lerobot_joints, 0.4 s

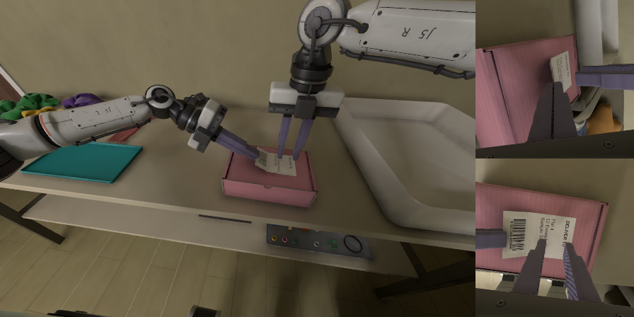R joints 112 19 -98 82 -69 93 -116, 482 -67 116, -1 0 -100, -2 -100 0, 27. L joints 84 47 -84 96 -45 51 -150, 485 19 98, -2 -87 -50, -1 -50 87, 0. Torso joints 198. Base. Head 9 43. Camera 152 12 392, 72 11 -68, 15 -99 0
{"right_j1.pos": 112.3, "right_j2.pos": 19.0, "right_j3.pos": -97.7, "right_j4.pos": 82.3, "right_j5.pos": -68.9, "right_j6.pos": 92.9, "right_j7.pos": -116.3, "right_grip.pos": 21, "left_j1.pos": 83.8, "left_j2.pos": 47.0, "left_j3.pos": -84.3, "left_j4.pos": 95.6, "left_j5.pos": -45.1, "left_j6.pos": 51.3, "left_j7.pos": -150.2, "left_grip.pos": 0, "t1.pos": 197.6, "forward.pos": 0.0, "left.pos": 0.0, "turn_left.pos": 0.0, "pan.pos": 8.6, "tilt.pos": 43.1}

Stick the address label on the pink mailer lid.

{"right_j1.pos": 111.7, "right_j2.pos": 16.9, "right_j3.pos": -97.5, "right_j4.pos": 81.1, "right_j5.pos": -69.2, "right_j6.pos": 92.2, "right_j7.pos": -115.5, "right_grip.pos": 21, "left_j1.pos": 83.2, "left_j2.pos": 47.3, "left_j3.pos": -84.3, "left_j4.pos": 95.7, "left_j5.pos": -45.3, "left_j6.pos": 51.3, "left_j7.pos": -150.8, "left_grip.pos": 0, "t1.pos": 197.6, "forward.pos": 0.0, "left.pos": 0.1, "turn_left.pos": 0.0, "pan.pos": 8.6, "tilt.pos": 43.1}
